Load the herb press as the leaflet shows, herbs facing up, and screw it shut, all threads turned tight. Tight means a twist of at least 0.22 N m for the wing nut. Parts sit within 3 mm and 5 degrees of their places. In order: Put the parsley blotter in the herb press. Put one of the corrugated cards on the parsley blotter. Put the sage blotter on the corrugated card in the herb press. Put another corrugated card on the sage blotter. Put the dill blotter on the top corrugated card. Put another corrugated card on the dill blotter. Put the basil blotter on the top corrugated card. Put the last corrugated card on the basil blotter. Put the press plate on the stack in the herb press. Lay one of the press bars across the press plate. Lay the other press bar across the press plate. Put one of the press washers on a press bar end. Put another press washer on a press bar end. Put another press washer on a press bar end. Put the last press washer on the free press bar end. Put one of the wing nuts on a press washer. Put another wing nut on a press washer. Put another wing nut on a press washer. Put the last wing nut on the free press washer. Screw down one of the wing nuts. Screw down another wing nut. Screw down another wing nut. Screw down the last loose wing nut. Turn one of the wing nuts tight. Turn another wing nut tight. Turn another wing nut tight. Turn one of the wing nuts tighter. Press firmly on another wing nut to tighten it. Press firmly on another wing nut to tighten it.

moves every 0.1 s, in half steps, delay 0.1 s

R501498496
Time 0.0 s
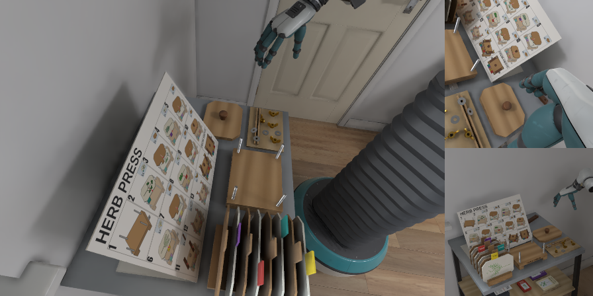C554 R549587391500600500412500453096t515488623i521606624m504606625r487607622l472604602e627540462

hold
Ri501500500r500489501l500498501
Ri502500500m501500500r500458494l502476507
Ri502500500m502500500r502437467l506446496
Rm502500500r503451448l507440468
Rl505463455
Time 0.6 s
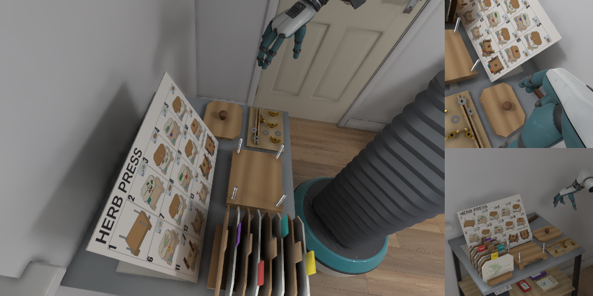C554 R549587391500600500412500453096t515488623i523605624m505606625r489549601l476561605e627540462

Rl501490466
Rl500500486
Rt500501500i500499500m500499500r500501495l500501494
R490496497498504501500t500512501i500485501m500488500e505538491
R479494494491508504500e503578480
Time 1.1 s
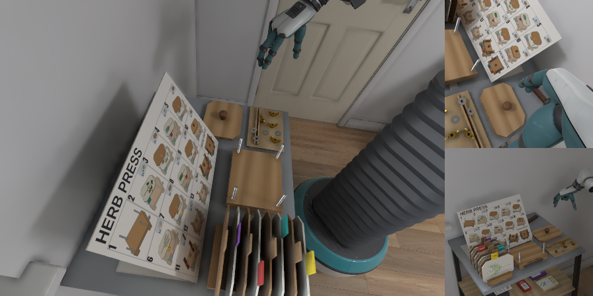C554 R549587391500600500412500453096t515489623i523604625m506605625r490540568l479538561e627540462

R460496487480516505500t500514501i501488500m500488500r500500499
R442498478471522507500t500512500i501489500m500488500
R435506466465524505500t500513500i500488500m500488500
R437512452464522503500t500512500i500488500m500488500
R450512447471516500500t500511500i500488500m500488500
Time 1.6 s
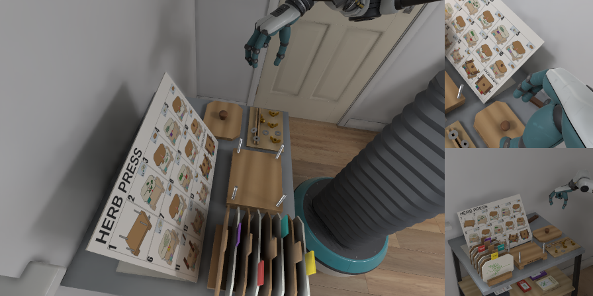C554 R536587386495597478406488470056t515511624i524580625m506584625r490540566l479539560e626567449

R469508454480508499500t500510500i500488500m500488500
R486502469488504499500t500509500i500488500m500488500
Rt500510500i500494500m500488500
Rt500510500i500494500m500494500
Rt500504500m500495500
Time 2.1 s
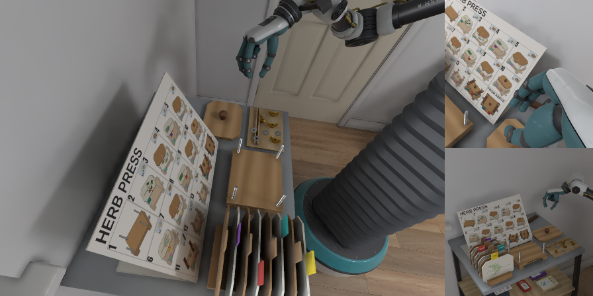C554 R530589377494594465404485477023t515526625i524565626m506565626r490540566l479539560e623580433

R502498499t500504500
Rt500504499i499497499m500497499
Rt500503500i500499500m500499500 B501504499
B503510496
Ri500501500 B506517493
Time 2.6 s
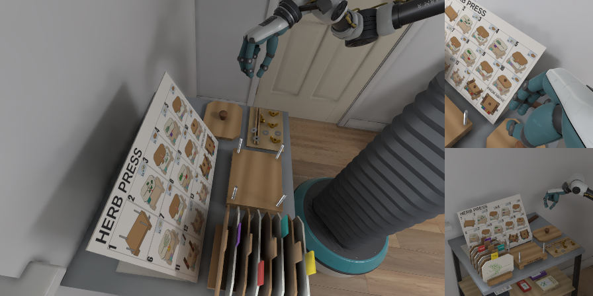C554 R530590378494594465404485477013t515533624i524560625m506561625r490540566l479539560e623580433

B508524490
B510531487
B512538484
R501496496 B514543482
B516549480
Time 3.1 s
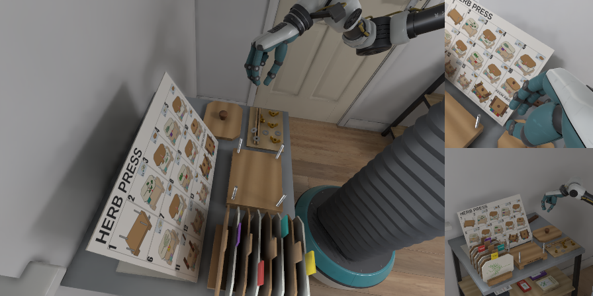C554 R535589368492594466403485482014t515533625i523561625m506561626r490540566l479539560e629581421

B518554478
B520557476
B521561475
B522564474
B523567473
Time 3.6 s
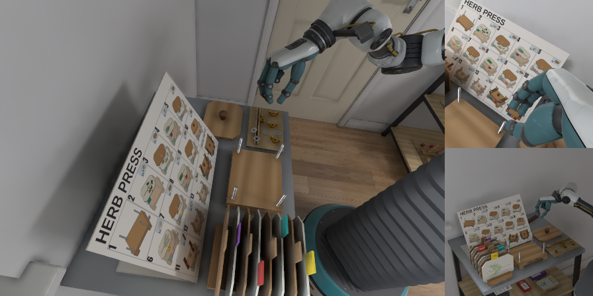C554 R541589350489594467402485490014t515533625i523561625m506561626r490540566l479539560e639580396

B523568471
B523568471
B524569471
B523567472
B522567473
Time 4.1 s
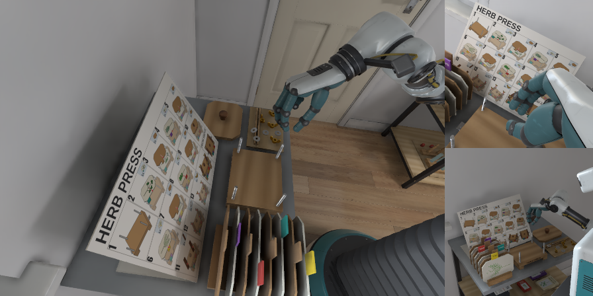C554 R547589328486594468401485501014t515533625i523561625m506561626r490540566l479539560e649580363

B522565473
B521560475
B519557477
B518554478
B516547480
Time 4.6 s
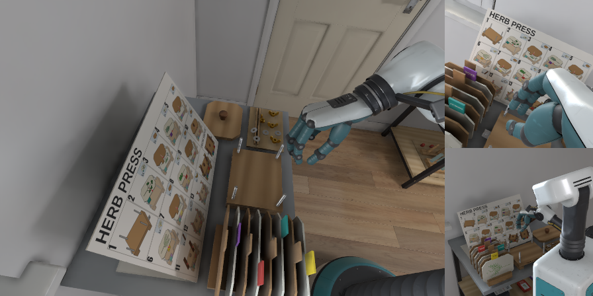C554 R549589307483594469402485510014t515533625i523561625m506561626r490540566l479539560e655580332

B514542482
B512537485
B510531487
B508523490
B505517493
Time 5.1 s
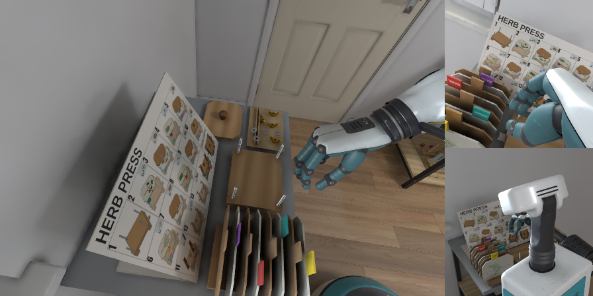C554 R550589295481594471402485516014t515533625i523561625m506561626r490540566l479539560e657580312

B503510496
hold
hold
hold
hold
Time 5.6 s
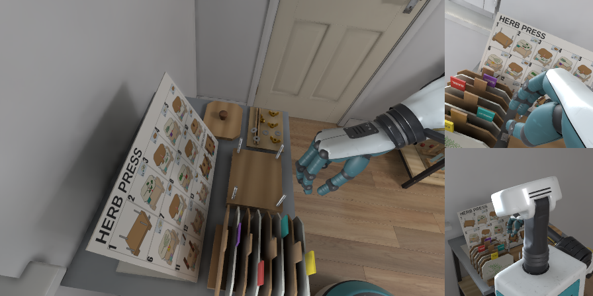C554 R550589293481594471403485517014t515533625i523561625m506561626r490540566l479539560e658580308

hold
hold
hold
hold
hold
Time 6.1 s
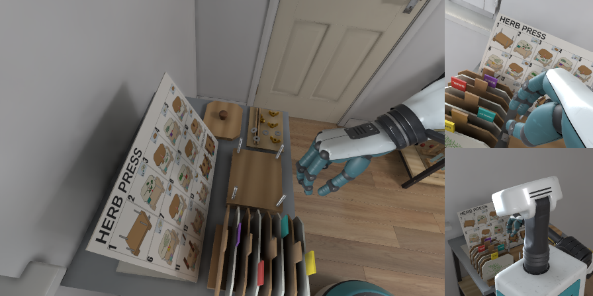C554 R550589293481594471403485517014t515533625i523561625m506561626r490540566l479539560e658580307

R502500498
R502510498e503510504
R501522496e501522506
R502526498e501528506
R500512498e501516508
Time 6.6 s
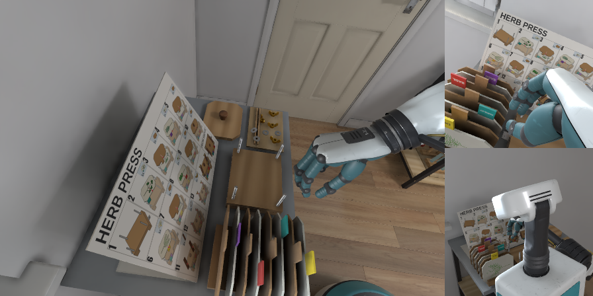C554 R550593293481594471403485517014t515533625i523561625m506561626r490540566l479539560e658583307

hold
hold
hold
hold
R502498498
R499498496
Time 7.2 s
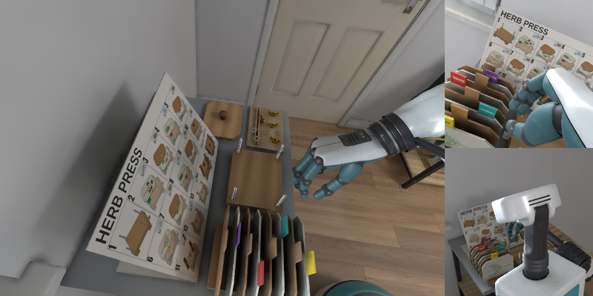C554 R550594293481594471403485517014t515533625i523561625m506561626r490540566l479539560e658585308

R494498489498500500500
R485500478494502501500
R471506464490502499500
R462512457488502500500
R464522457488500500500
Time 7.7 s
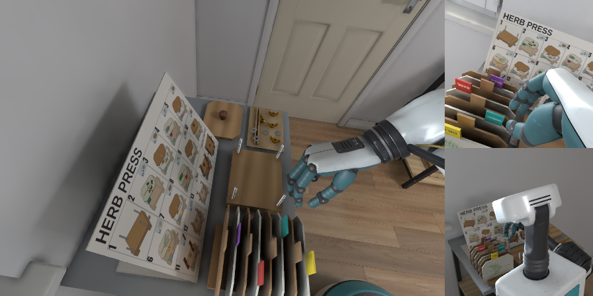C554 R546595288480592466403486519014t515533625i523561625m506561626r490540566l479539560e653588302

R475528465490500501500
R487526480494500501500
R497518492
R502510498
hold
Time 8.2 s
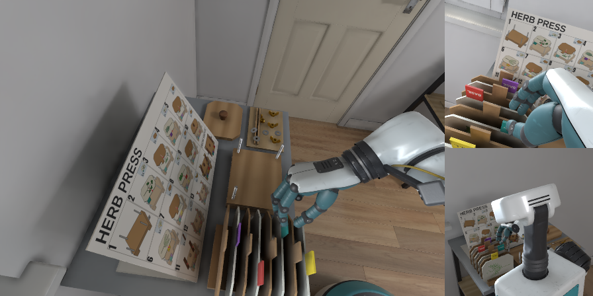C554 R541601282480590460403487519014t515533625i523561625m506561626r490540566l479539560e648593292

hold
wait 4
R504494497
hold
R503494495
hold
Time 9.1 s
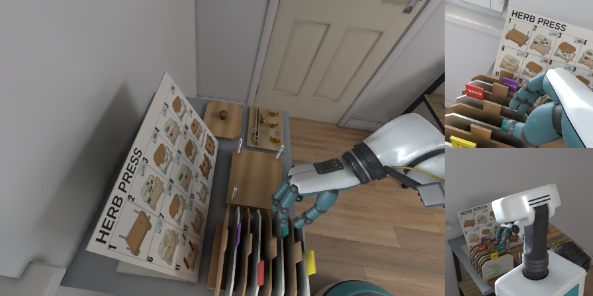C554 R541601282480590460403487519014t515533625i523561625m506561626r490540566l479539560e649593292

R502496498
hold
R502498500
R502506500
R502518500
R502530500
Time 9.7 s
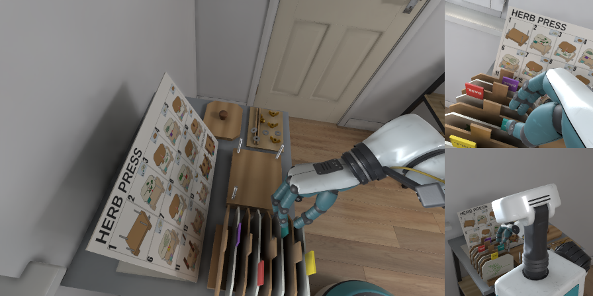C554 R541603282480590461403487520014t515533625i523561625m506561626r490540566l479539560e649593292

R502534500
R502526500
R502516498
hold
R502500498
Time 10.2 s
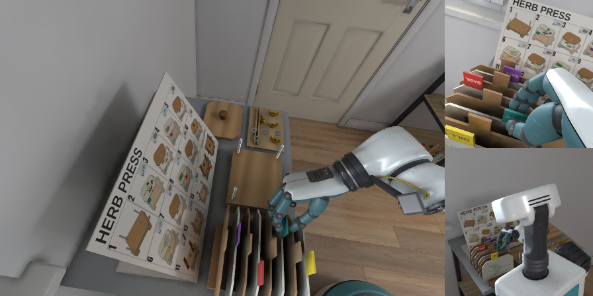C554 R541610282480590460403487519014t515533625i523561625m506561626r490540566l479539560e651595291

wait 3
Rt500506500i500496501m500494500
hold
Rt500506500i500494500m500494500
Rt500506499i500492499m500494499
Rt500502499i500497499m500499499
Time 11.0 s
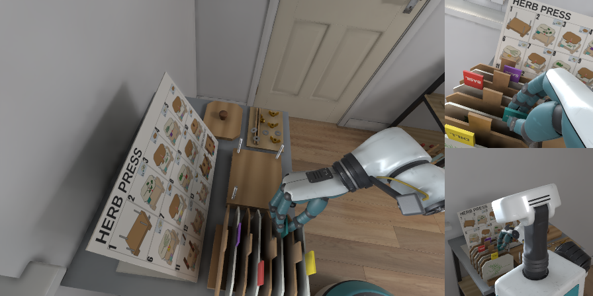C554 R541610282480590460403487520003t515538625i524557626m506556626r490540566l479539560e651596291

Rt501511496i499495498m500495497r500500499l500501499
Rt502522491i498492496m499491495r500500497l501500497
Rt503527487i497488494m499488493l501500497
Rt503525488r500500497l501501497
R502494498i497487495m499487494r500500497l501500497
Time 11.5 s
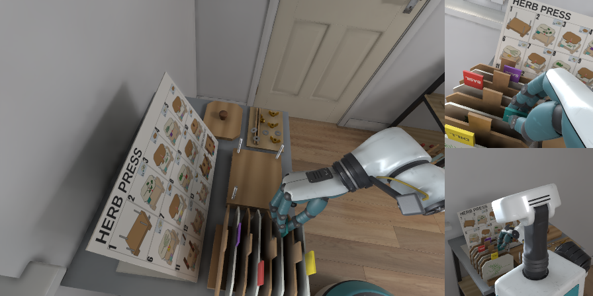C554 R541610282480590461403487520000t515541624i524554625m506554625r490540564l479539557e651596291

R502484498t503524489r500500497l500500498
R502470498m500487493r500500497l500500498
R504446497
R504422497r500501497l500501498
R502400498
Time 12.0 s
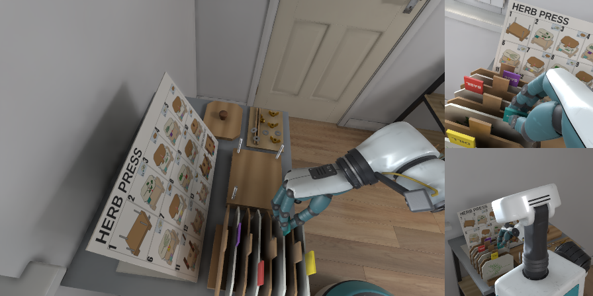C554 R541605282480590461403487519000t515541624i523554625m507554625r490540560l479540554e650594292

R502388498
R502376500i497487494r499501498l500501499
R502374498
R504376501508496499500
R507384503516490500500r500502499l500501499
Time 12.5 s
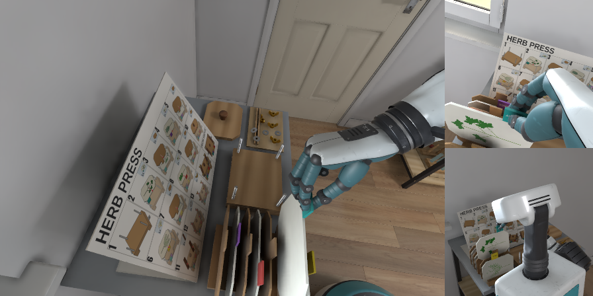C554 R541577282480590461403487520000t516540624i523554625m508553625r490542556l478541552e640585296

R510400511531480502500
R514414516543472504500
R517436520553468503500
R519458524557466502500
R518480524559462500500
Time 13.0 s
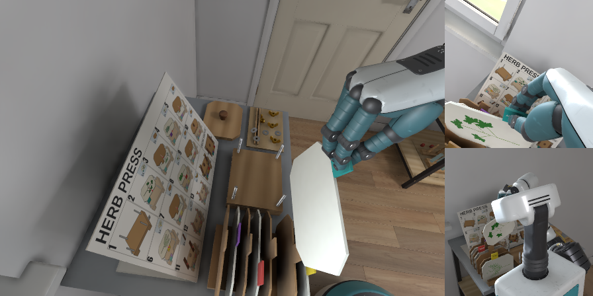C554 R544554287484598485401483497000t516540624i523554625m508553625r490543556l478542551e626573292

R518494526558462498500
R520506525556460496500
R520512527556460496500
R520516527556460494500
R518518526555460492500
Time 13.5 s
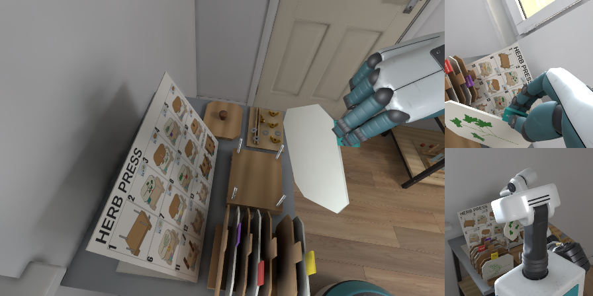C554 R548554296483594529409496458000t516540624i523554625m508553625r490543556l478542551e623572289

R518522526555458490500
R518526524555456488500
R519528524553456487500
R519530524553458487500
R517530522552458485500
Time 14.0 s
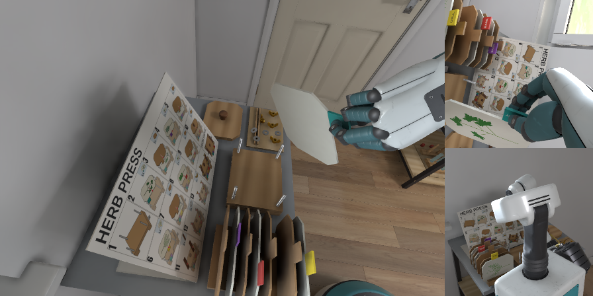C554 R551560304473574562431530434000t516540624i523554625m508553625r490543556l478542551e626577288

R517532520552456483500i498488495
R516532516550456481500
R516534516550456479500
R514534514547456477500
R516536512547454477500
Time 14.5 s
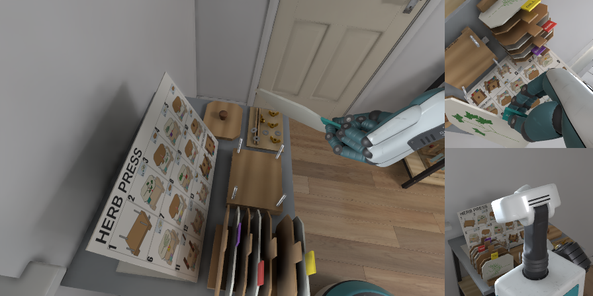C554 R555568310455548575465568436000t516540624i524553625m508553625r490543556l478542551e632585287

R516536510547454475500
R515538508547456473500
R515538506544456471500
R517538504542456470500
R516536502540456470500
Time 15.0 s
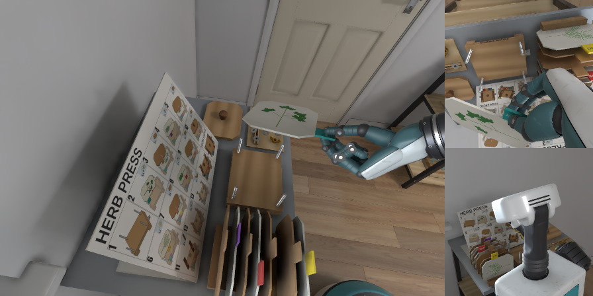C554 R557578313434531569505593463000t516540624i524553625m508553625r490543556l478542551e640592285

R514534500537460473500t503526488i497489495
R512526498527470478500
R508516499518482485500
R504506497509490493500
R502500498504496497500
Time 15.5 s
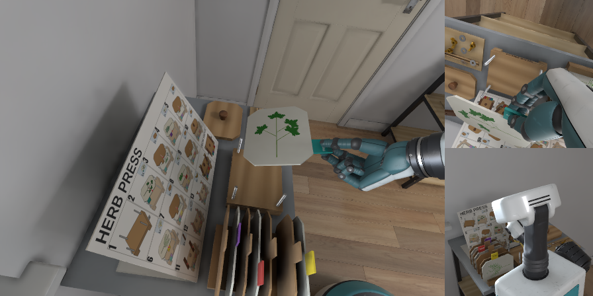C554 R560586313422529555532595494000t516540624i524554625m508553625r490543556l478542551e647597283

hold
hold
hold
R502512498502500502500
R499532496
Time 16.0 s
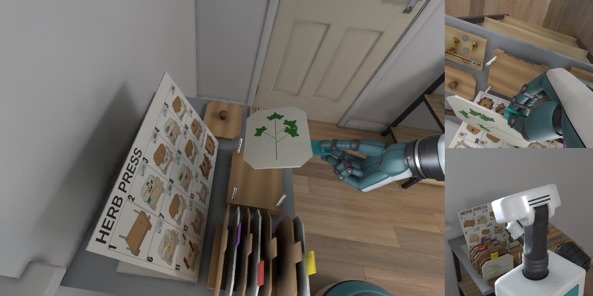C554 R560586313421529554533594497000t516540624i524554625m508553625r490543556l478542551e647597283

R499562496504500501500
R497582496507500503500
R499594496507500503500
R499588496505500503500
R502580498503500504500
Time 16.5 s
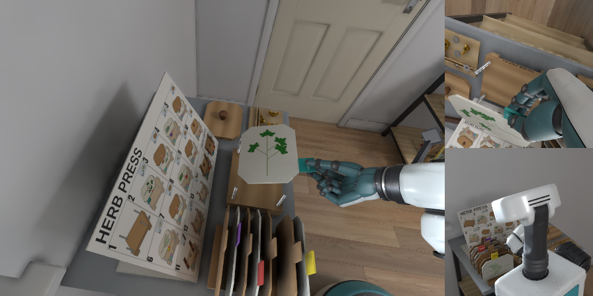C554 R559605313421526555531595500000t516540624i524554625m508553624r490543556l478542551e655603279

R502572498503500504500
R502568498
R501566496501498504500
R504564497501498504500
R504560497501500504500
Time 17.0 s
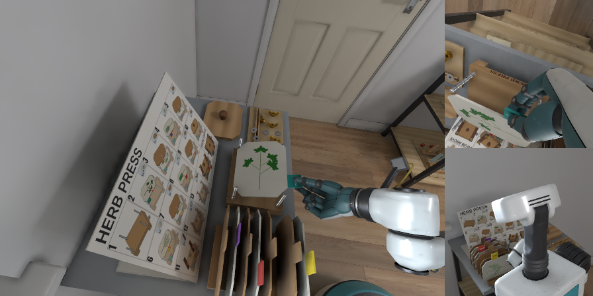C554 R559624313420523555528596502000t516540624i524554625m508553624r490543556l478542551e662607275

R504552497501500504500
R504544497
R504536497
R504532497
R504530497
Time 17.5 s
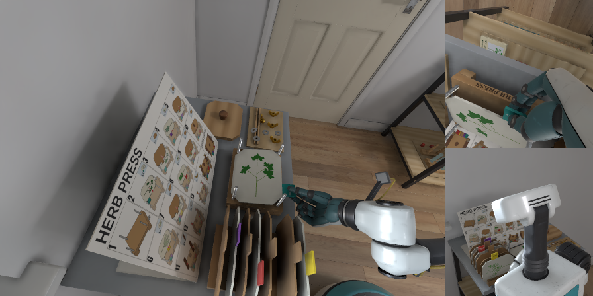C554 R559637313419521555526596502000t516540624i524554625m508553624r490543556l478542551e666609272

R504526497
R504518497500500498500
R504512499
hold
hold
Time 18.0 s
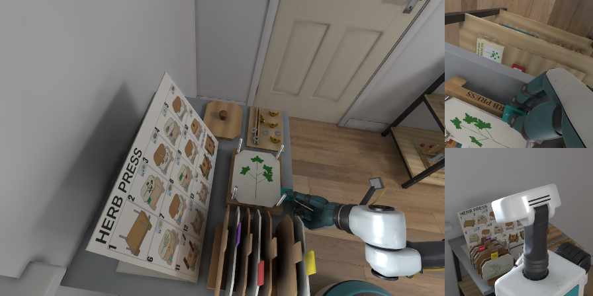C554 R560643313420522555527596502000t517541624i524555626m508553625r490543556l478542551e666609271

hold
Rt501519492i498490496m498491495
Rt500507498i499497499m499497499
Rt500499500i500501500m500501500
Rt500497500i500503500m501503500
Rt500495500i500504500m501505500
Rt499493500i500505500m500507500r500498504l500498503
Rt499495500m498505500l501497505
Rt499497500i500501499m498502500r500498507l501498506
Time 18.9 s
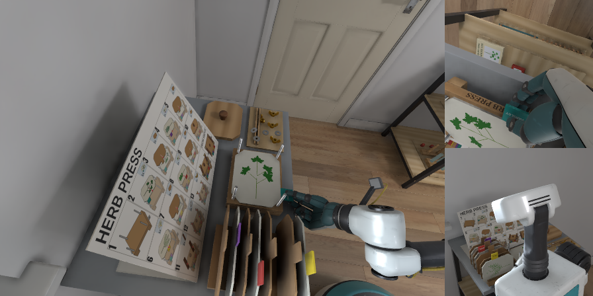C554 R560643313420522555527596502010t517535624i524560626m508559625r490543557l478542551e666609271

Rr500500504
Rt499500500i500499500r500500503l500500504
Rr500500502l500500502
Rr500500502
Rr500500502l501500501
hold
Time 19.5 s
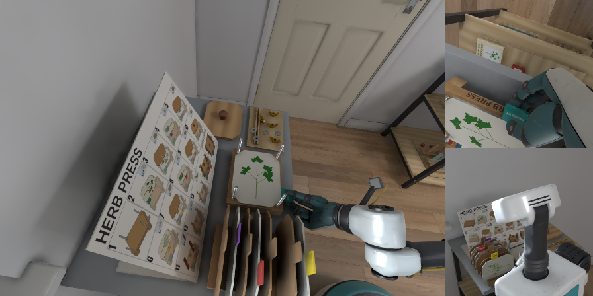C554 R560643313420522555527596502014t515533624i524561626m507561625r490541565l479539559e666609271

R504498497r500499501
R508498497
R516494496
R523490495
R531476494500502500500
R533456493496504503500
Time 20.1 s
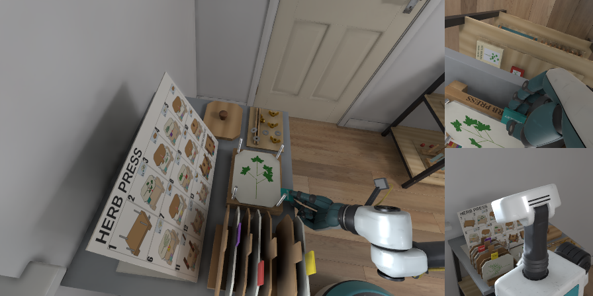C554 R563642312420522555527596502014t515533624i524561626m507561625r490540566l479539560e669610271

R522434495489512508500
R504418497480524513500
R478412499468536519500
R457412498457546524500
R445418496451552525500
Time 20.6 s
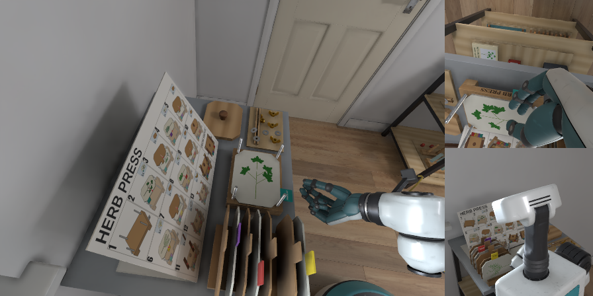C554 R565625312429525566515597480014t515533624i524561626m507561625r490540566l479539560e669608276

R443418494451554525500
R446424491451554523500
R448428487448556521500
R447434483448556519500
R447440479448554519500
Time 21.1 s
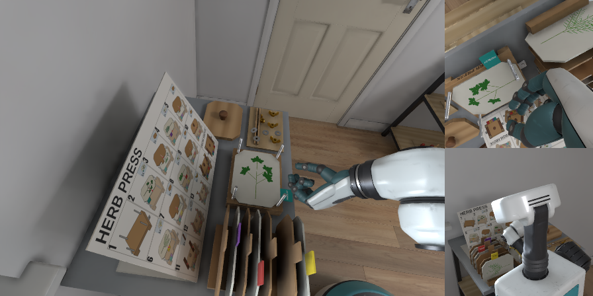C554 R551607311458546578477578442014t515533624i524561626m507561625r490540566l479539560e646599277

R446446473448556517500
R447452471448556515500
R447460467448556515500
R449468465447554513500
R450474463447554512500
